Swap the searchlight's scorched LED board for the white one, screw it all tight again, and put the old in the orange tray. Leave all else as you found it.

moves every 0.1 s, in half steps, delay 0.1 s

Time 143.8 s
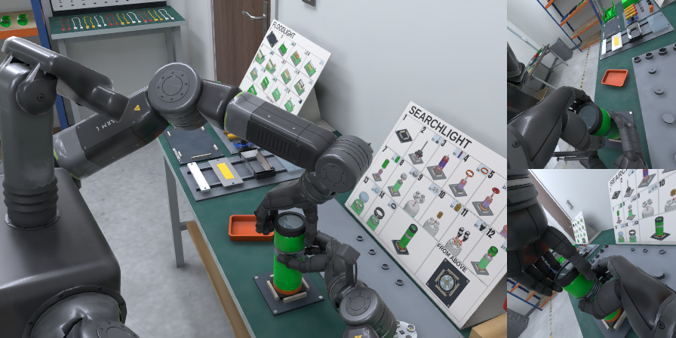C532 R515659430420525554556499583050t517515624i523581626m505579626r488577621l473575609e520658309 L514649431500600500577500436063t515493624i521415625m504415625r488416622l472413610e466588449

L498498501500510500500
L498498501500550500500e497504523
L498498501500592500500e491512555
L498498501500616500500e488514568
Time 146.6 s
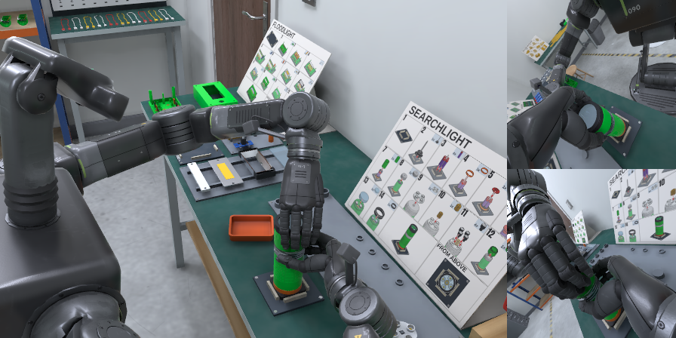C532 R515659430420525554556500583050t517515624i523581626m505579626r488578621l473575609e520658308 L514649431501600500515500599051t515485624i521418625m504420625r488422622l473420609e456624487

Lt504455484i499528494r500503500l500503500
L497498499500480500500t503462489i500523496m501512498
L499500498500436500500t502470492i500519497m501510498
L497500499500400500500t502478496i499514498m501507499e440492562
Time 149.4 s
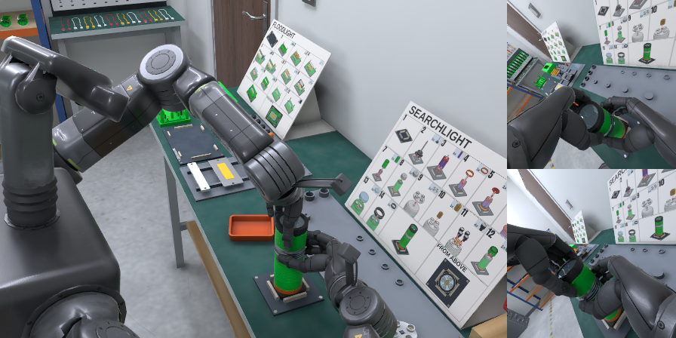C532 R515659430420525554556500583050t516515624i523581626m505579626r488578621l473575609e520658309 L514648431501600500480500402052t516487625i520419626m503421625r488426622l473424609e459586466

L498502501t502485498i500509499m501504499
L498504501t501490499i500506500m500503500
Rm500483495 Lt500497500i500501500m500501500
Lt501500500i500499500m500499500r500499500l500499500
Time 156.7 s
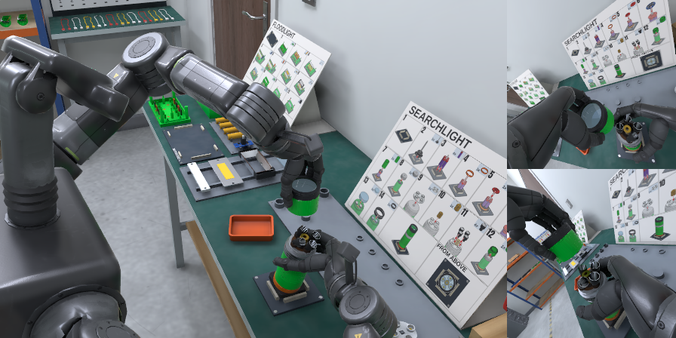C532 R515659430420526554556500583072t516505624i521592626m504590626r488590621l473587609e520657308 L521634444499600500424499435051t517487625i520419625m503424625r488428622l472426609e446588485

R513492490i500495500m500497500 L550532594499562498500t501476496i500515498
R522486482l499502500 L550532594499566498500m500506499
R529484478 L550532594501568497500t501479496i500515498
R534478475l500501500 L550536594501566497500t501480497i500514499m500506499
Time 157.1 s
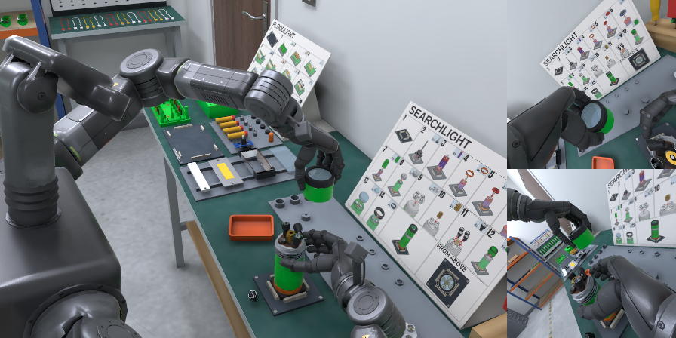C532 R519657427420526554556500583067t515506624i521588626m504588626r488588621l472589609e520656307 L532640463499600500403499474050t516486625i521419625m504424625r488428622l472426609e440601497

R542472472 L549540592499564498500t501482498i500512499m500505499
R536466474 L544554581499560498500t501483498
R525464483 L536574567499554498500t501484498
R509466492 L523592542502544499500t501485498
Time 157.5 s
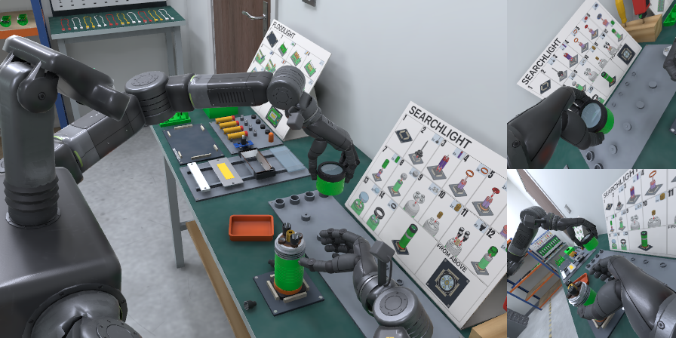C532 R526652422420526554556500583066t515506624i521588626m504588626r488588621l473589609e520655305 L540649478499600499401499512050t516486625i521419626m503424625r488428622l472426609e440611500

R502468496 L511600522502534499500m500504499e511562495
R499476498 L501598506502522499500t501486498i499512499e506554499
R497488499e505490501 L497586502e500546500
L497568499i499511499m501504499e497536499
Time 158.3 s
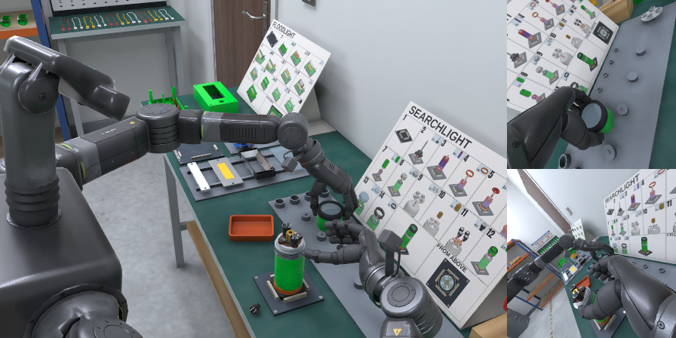C532 R527647421420526554556500583066t515506624i521588626m504588626r488588621l473589609e522651305 L542679483499600500405499532050t516487625i521419626m504424625r488428622l472426609e443629499

L497502499t501482497
Lt501483498i499512499
hold
Lt501484498
hold
Rt500498500i499503500m500495498r500498500
Rt500493500i497509500m500478490r500484496l500494501
Rt500486500i495514499m501463472r501459478l504468497
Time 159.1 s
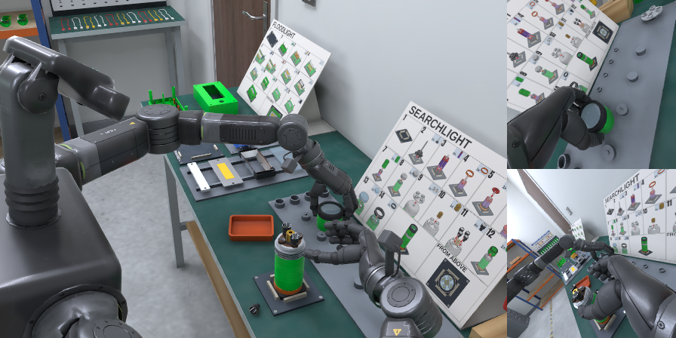C532 R527647421420526554556500583066t515505624i521589626m504584624r488587621l473589609e522651305 L542679483500600500405500532050t515487624i521419626m504424625r488428622l472426609e443629499

Rt500484499i495514498m502464460r502457459l507450475
Rm502478461r502470454l505459453
Rm502492477r501490470l502483456
Rm500499491l499500477
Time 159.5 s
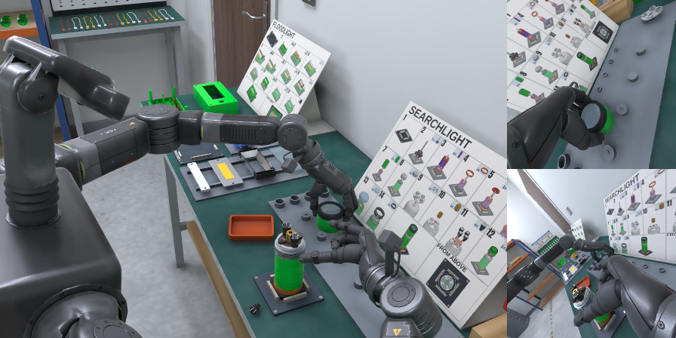C532 R527647421420526554556500583070t515490624i516605624m506545585r489542583l479538586e522651305 L542679483500600500405500532050t515487624i521419626m504424625r488428622l472426609e443629499

Rm500500496l500502491
R498494501499500498500t500507501i500498501m500500498r500500495l500501496 Lt501488499i500509499m500503499
R496484500489504490500t500512501i500492501 Lt500496500i500503500m500501500
R496472500478510483500t500515501i500489501 Lt500501500i500499500m500499500r500499500l500499500
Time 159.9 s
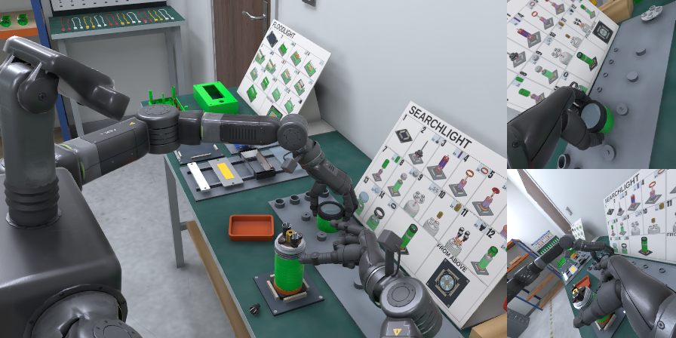C532 R527647422420527554556500583067t515492624i515604624m506544574r490540568l478539560e522650305 L542679483500600500405500532050t515487624i521419626m504424625r488428622l472426609e443629499

R496466500473514479500t500513500i500488500 Lt500501500i500498500m500498500r500498500l500498500
R496468500472514477500t500512500i500487500 Lt500501500i500498500m500498500r500497500l500497500
R494472501472514477500t500514500i500487500 Lt500502500i500498500m500497500r500497500l500497500
R494474501472514477500t500516500i500486500 Lt500505500i500495500m500493500r500493500l500493500
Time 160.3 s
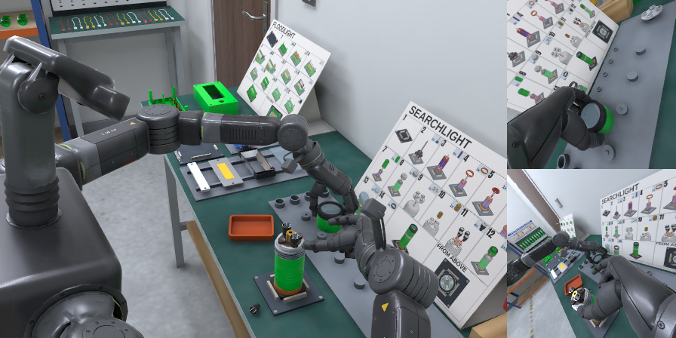C532 R527642422430548554563506577042t515509624i515587625m506543574r490540566l478539560e525637304 L542679483499600500405499532055t515489625i521417626m504422625r488426622l472424609e443630499

R491476501472514477500i500487500 L497486499t500507500i500493500m500490500r500486500l500486500
R489476502470514478500t500509500i500488500 L498474501t500505500i500496500
R487478506470514478500t500508500i500489500 L498460501t500502500i500499500
R485480507472514477500t500503499i500495499 L497450499500498500500
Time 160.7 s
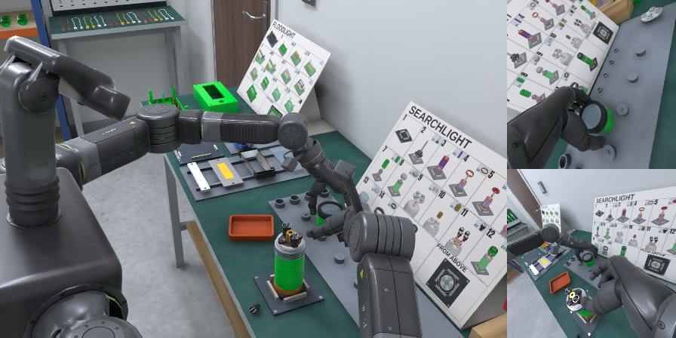C532 R527638421443565549571510570021t515522624i515573625m506543574r490540566l478539560e527630306 L542677483499600500405499532068t515495625i521411626m504413625r488414622l472410609e443629499

R484484508472514477500t502519494i502480494m500500497r500501498l501500498 L497430499
R482484509472514477500t500501500i499498500m499500500r500501500l501500500e514450546 L494412501500496500500e500456500
R480488510472514477500t501510498i501491498m500500499r500500499l500500499 L480400510499496498500e488448507
R480490510472514477500t502521492i503481492m500500498r500500497l500501498 L460404519500494500500
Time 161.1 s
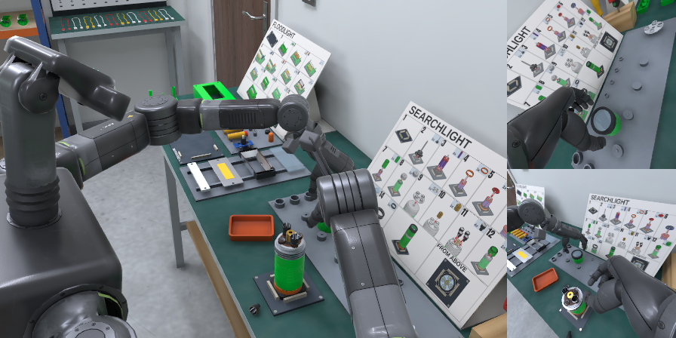C532 R524636423461584538580511559003t516534622i516560623m506543573r490540565l479539559e530618316 L542662483499600500405499530068t515495625i521411626m504412625r488411622l472409609e442620500

R477492509470514478500t500499501i500500501m500500501r500500501l500500501 L433426532500494500500
R477494512470514478500t499489503i498511504r500500501 L411450542500494500500
R475496513472514477500t499487504l500500502 L399470550498494501500
R475498513472514477500 L396474549498494501500e404494542
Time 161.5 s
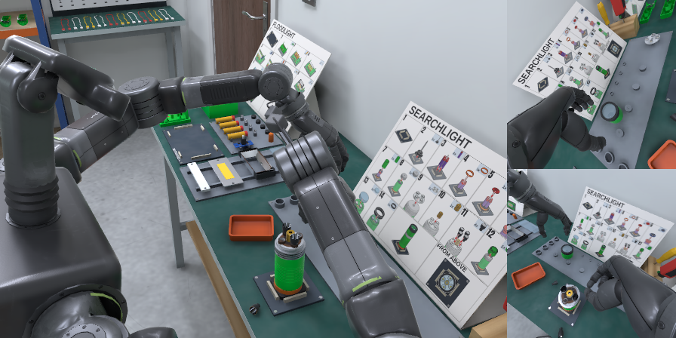C532 R521635424478594524587508548004t515533623i516561625m506543574r490540566l479539560e532609329 L528648490500600500403500526068t515495625i521411626m504412625r488411622l472409609e427615508

R476500510472514477500 L398476548498494501500e404494535
R476504510470514478500 L398476548500494500500
R476514510474510481500 L400476547500494500500
R478526511482508485500e488470554 L399476545501494502500
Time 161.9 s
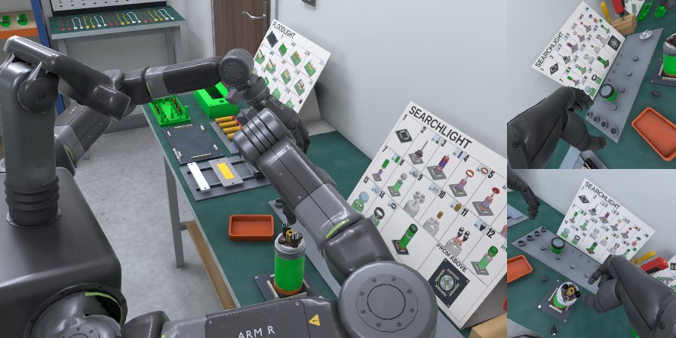C532 R517636426494600506592503538010t515528625i515564625m506543574r490540566l478539560e530601344 L508644499500600500402500522068t515495625i521411626m504412625r488411622l472409609e407615514

R489532505490504492500e492480529 L400474547499494503500
R495528499e492486507 L400474544498494501500
R500520496500500500500 L405476544
R500510496 L410478541501496502500
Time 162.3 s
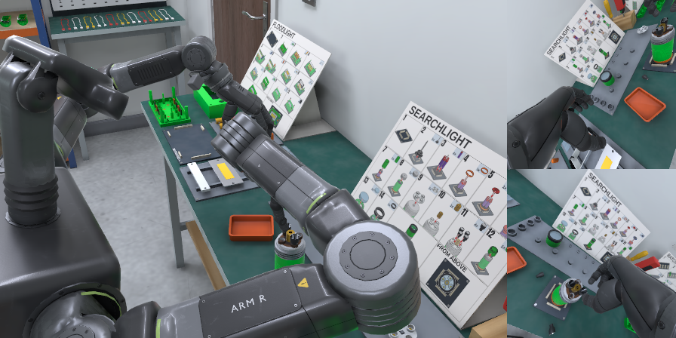C532 R515642427500600500593500536011t515528625i515564625m506543574r490540566l478539560e529598347 L490640508500600500402500518068t515495625i521411626m504412625r488411622l472409609e393616515

L426482533
L443484525
L458488519500498500500
L466490514
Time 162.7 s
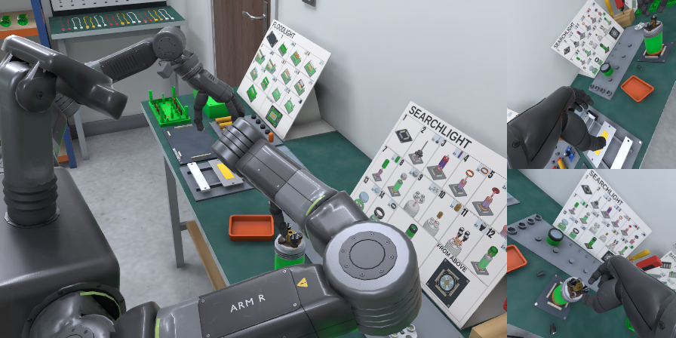C532 R515643427500600500593500536011t515528625i515564625m506543574r490540566l478539560e529598347 L474637515500600500401500516068t515495625i521411626m504412625r488411622l472409609e380617514

L480492505
hold
L501498497
hold
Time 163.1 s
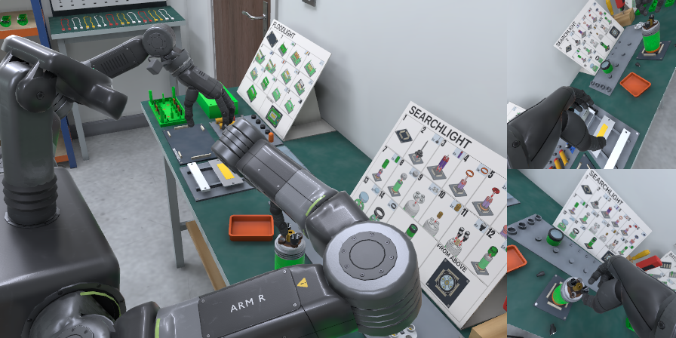C532 R515643427500600500593500536011t515528625i515564625m506543574r490540566l478539560e529598347 L470635517500600500401500515068t515495625i521411626m504412625r488411622l472409609e376618514

hold
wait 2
R500498496 L501496495
R501498495
hold
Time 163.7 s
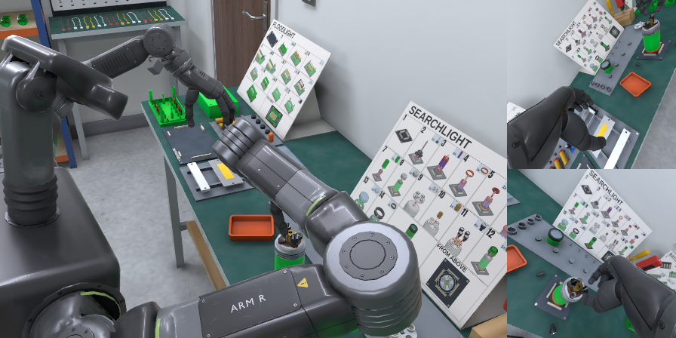C532 R515643427500600500593500536011t515528625i515564625m506543574r490540566l478539560e529598347 L470636517500600500401500515068t515495625i521411626m504412625r488411622l472409609e377618514

hold
hold
R501506497500498500500
R501516497500496500500
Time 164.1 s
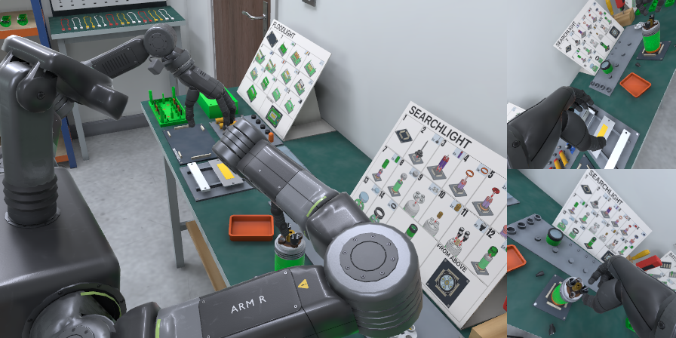C532 R515644427500600500593500536011t515528625i515564625m506543574r490540566l478539560e529598347 L470635517500600500401500515068t515495625i521411626m504412625r488411622l472409609e377618514

R501520497
R501518497t500504500i500497500
R501512497t500506500i501495500
R501508497t500506500
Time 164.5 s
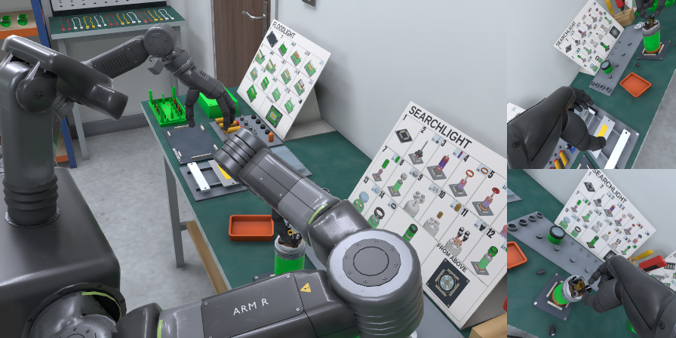C532 R516648427500600500593501538007t515531625i515562626m506543574r490540566l478539560e530600347 L470635517500600500401500515068t515495625i521411626m504412625r488411622l472409609e377618514

Rt500503499i500497499
Rt500506498i500494498m500500497r500500498l501500498
Rr500500497
Rt501507498m500500497l501500497
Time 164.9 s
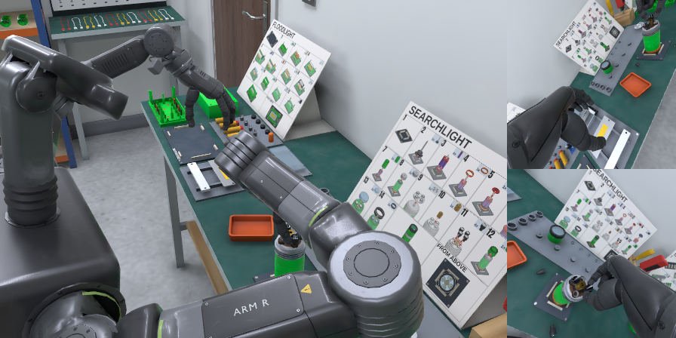C532 R516648427500600500593500537004t515533624i516560625m506544572r490540564l479539558e530601347 L470635517500600500401500515068t515495625i521411626m504412625r488411622l472409609e376618514

Rm500500497r500500497
Ri501494498m500500497r500500497l500500498
Rm500500497l500500498
Rt500506499m500500497r500501497l500500498
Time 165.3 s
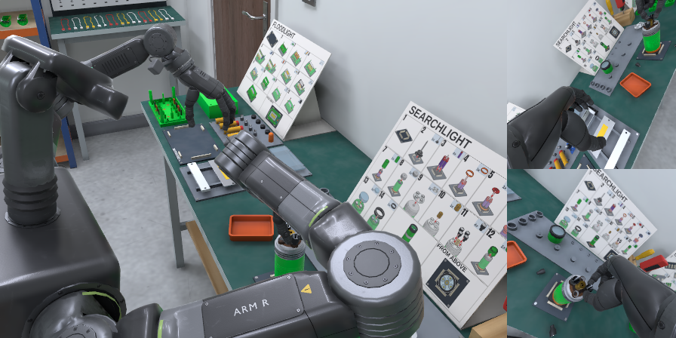C532 R516648427500600500593500537004t516533624i516560625m506544569r490540561l479540556e530601347 L470635517500600500401500515068t515495625i521411626m504412625r488411622l472409609e376618514

hold
R498494497m500500497l500501498
R498484497
R499472498i501495499r500501499
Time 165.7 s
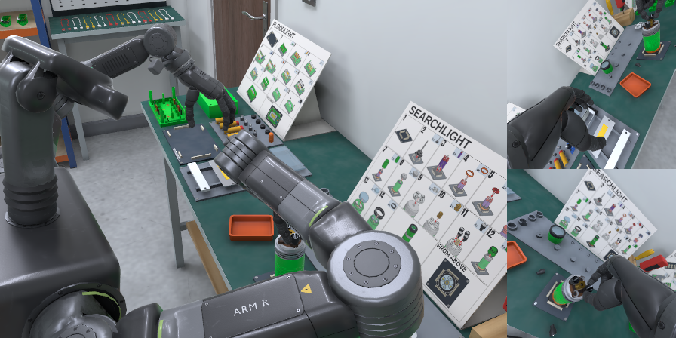C532 R516647427500600500593501537004t515533625i516560625m506544566r490541559l478540553e530600346 L470636517500600500401500515068t515495625i521411626m504412625r488411622l472409609e376618514

R499460498
R513454499
R536452501
R566470504
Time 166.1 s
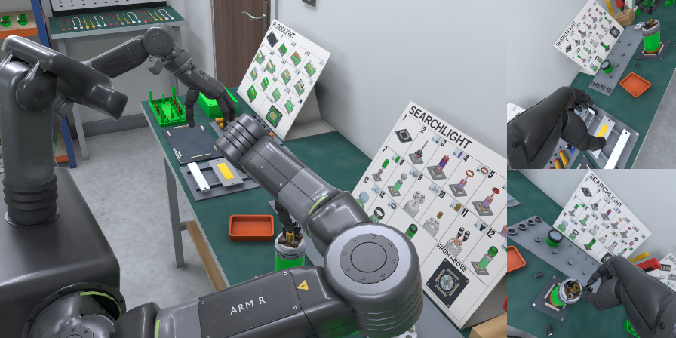C532 R519639427500600500593500537004t515533625i516561625m506544565r490542558l478541553e529597345 L470635517500600500401500515068t515495625i521411626m504412625r488411622l472409609e376618514

R587506505
R603536508500502500500
R606546508
R606546508
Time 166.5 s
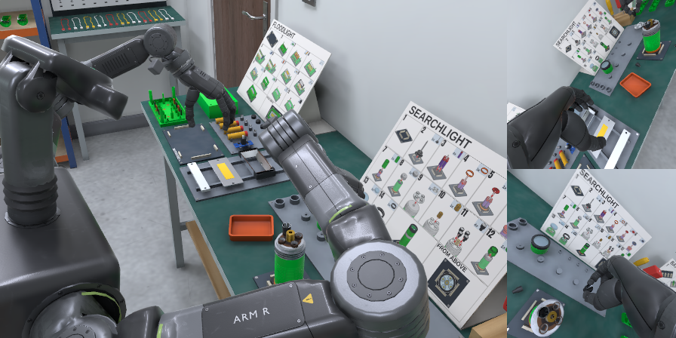C532 R538643429499600499593501537004t515533625i516561625m506544565r490542558l478541553e531603342 L470636517500600500401500515068t515495625i521411626m504412625r488411622l472409609e377618514

R603544508
R604546509
R604548509502502496500
R594558508
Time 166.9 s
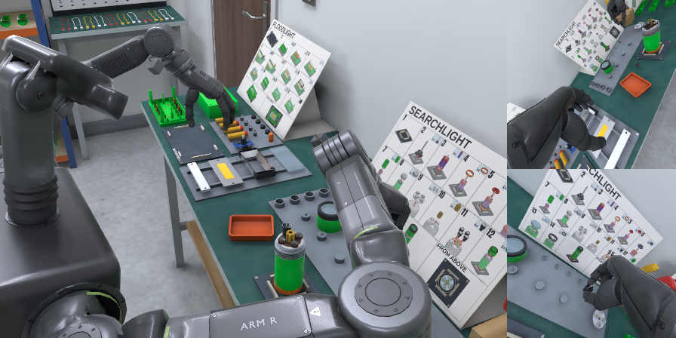C532 R559653432499600499593501536004t515533625i516561625m506544565r490542558l478541553e532610343 L470635517500600500401500515068t515495625i521411626m504412625r488411622l472409609e376618514

R579574506
R554584504t502506498
R527584502
R504568500
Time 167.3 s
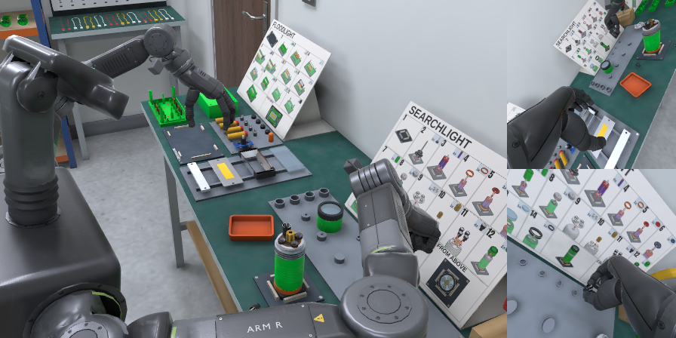C532 R571667433500600500593500536004t516533624i516561625m506544565r490542558l478541553e533616345 L470636517500600500401500515068t515495625i521411626m504412625r488411622l472409609e376618514

R497550499
R498530497
R499516498
R501508497
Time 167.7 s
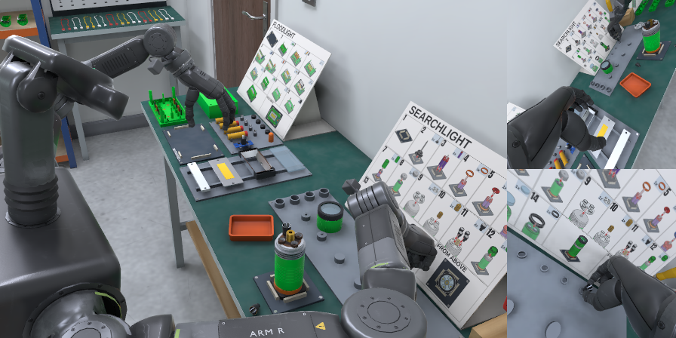C532 R571677433500600500593500536004t516534624i516561625m506544565r490542558l478541553e533622345 L470635517500600500401500515068t515495625i521411626m504412625r488411622l472409609e376618514

hold
hold
hold
Rt500507498i501492498
R498500497t500510497i501489497m500501499r500501499l500501499
